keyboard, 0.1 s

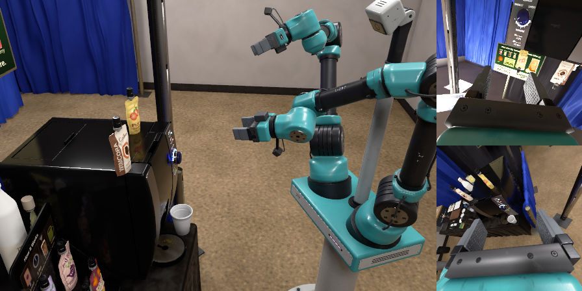R 137 361 1315, -89 44 -14, -1 29 96, 94. L 75 539 1050, -87 25 42, -42 6 -91, 63. Camera 1007, 0 50 87, 100 0 0

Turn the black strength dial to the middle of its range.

L> a12 f13 w6 i7 q3 l2
